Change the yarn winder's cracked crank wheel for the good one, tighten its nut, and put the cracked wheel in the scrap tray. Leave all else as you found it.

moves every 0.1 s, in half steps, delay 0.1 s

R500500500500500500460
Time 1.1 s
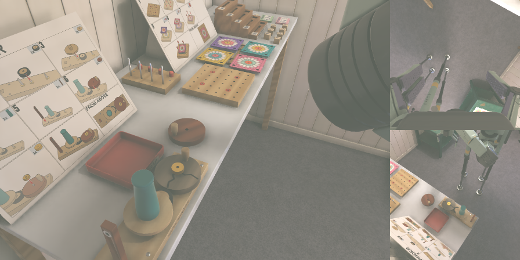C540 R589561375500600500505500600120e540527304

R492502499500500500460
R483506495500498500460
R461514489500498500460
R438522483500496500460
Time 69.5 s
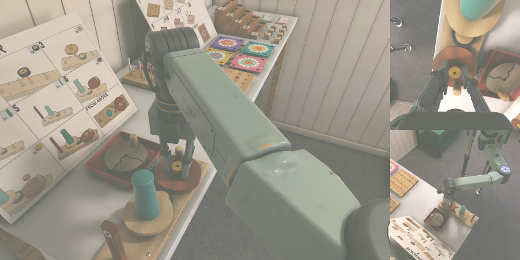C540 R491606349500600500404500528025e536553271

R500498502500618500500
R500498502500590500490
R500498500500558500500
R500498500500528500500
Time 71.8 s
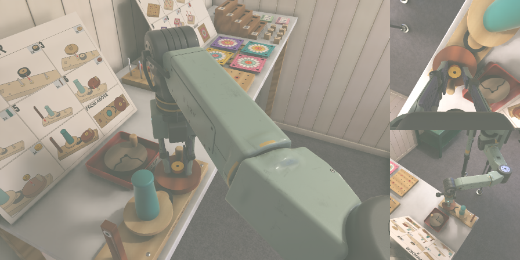C540 R491605349500600500403500476029e536553272

R500500500500584500500
R500500500500616500500
R500500500500620500500
R500498500500622500500
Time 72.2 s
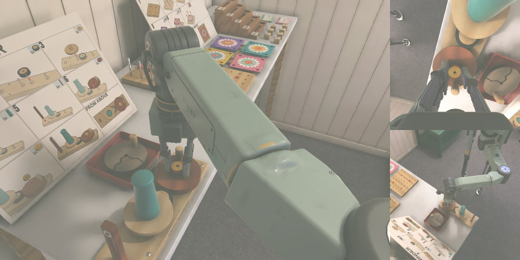C540 R491605349500600500402500518025e536554272

R500498500500618500500
R500498500500590500500
R500498500500548500510
R500498500500480500500
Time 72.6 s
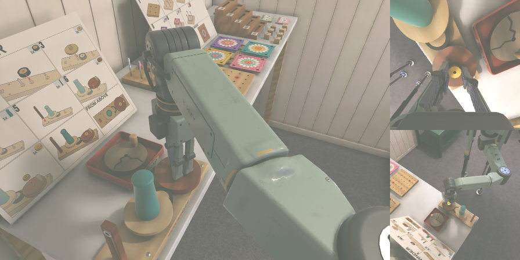C540 R491606349500600500443500582025e536556271

R500500500500416500507
R500502500500384500500
R500500500500378500500
R500500500500378500500
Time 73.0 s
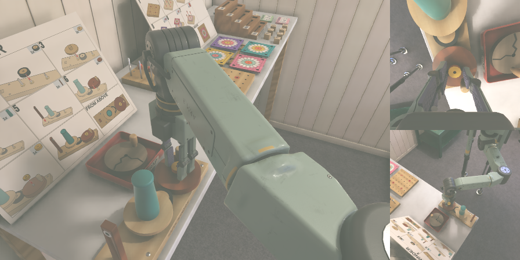C540 R491605349500600500414500552033e536554272

R500500498500382500496
R500500498500408500500e500498500
R500500500502450500487
R500500502502520500500
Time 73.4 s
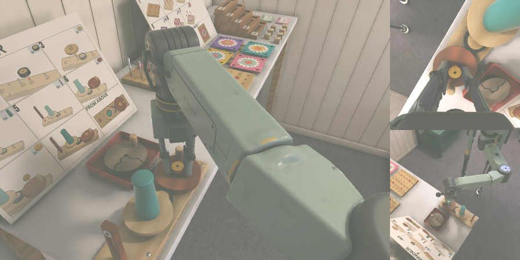C540 R491605349500600499403500476029e536552272

R500500500500584500500
R500500500500616500500
R500500500500624500500
R500500500500620500500
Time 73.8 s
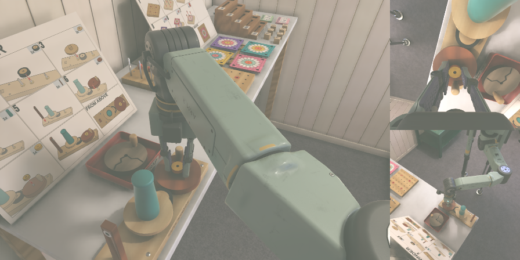C540 R491605349500600500402500519025e536554271

R500500500500618500500
R500500500500592500500
R500500500500550500510
R500500500500480500500
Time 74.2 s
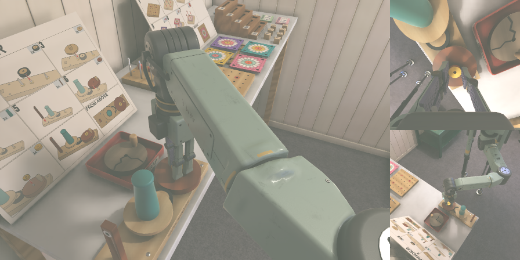C540 R491605349500600500443500582025e536556271

R500500500500416500507
R500500500500384500500
R500500500500378500500
R500500500500380500500
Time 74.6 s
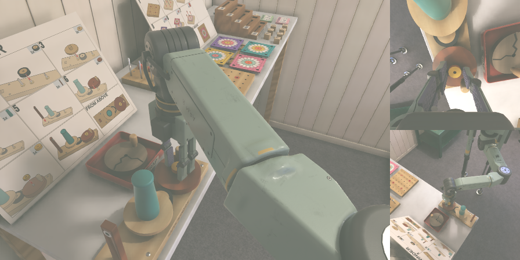C540 R491605349500600500414500551032e536555271

R500500500500382500497
R500500500500412500500
R500500500500450500488
R500500500500520500500
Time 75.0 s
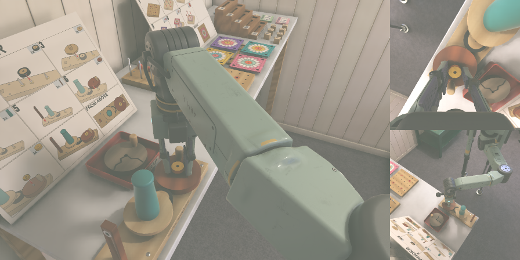C540 R491606349500600500403500477029e536552271

R500500500500584500500
R500500500500616500500e496522499
R500500500500622500500
R500500500500622500500
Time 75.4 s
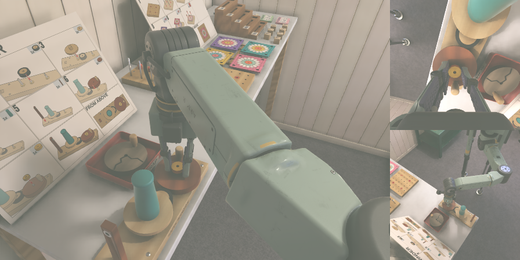C540 R491606349500600500402500518025e536554271

R500500500500618500500
R500500500500588500490
R500500500500558500500
R500500500500528500500
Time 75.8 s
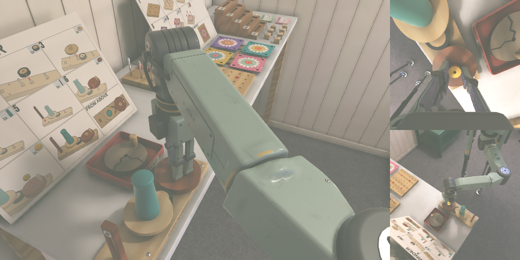C540 R491606349500600500443500582025e536556271

hold
hold
hold
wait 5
R500502500500452500510
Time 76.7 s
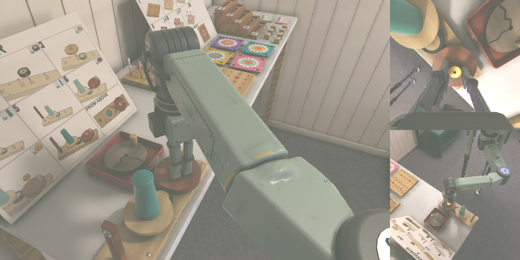C540 R491606349500600500454500589025e536557271

R498502500500404500508
R500502500500378500500
R500500500500380500500
R500498500500380500500
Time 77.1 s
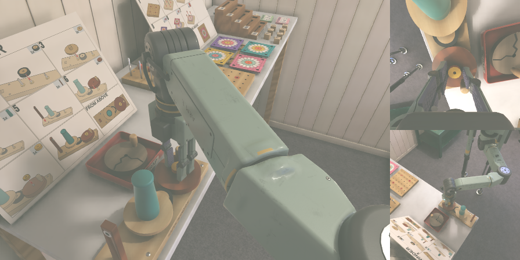C540 R491606349500600500414500551033e536555271

R500500498500384500496
R500500498500410500500
R500500500500450500487
R500500500500520500500e498510502
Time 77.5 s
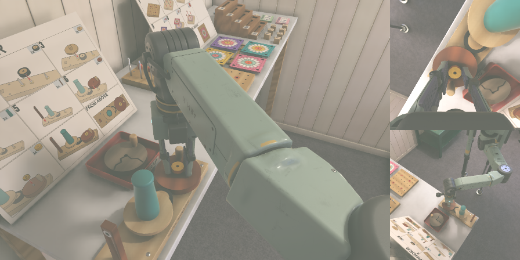C540 R491606349500600500403500476029e536552271

R500500500500584500500
R500500500500618500500
R500500502500622500500
R500500502500624500500
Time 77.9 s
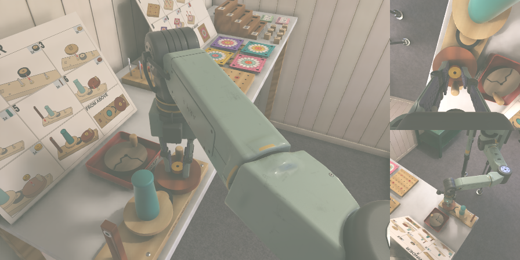C540 R491606349500600500402500517025e536554271

R500500502500616500500
R500500500500588500500
R500500500500550500510
R500500500500480500500
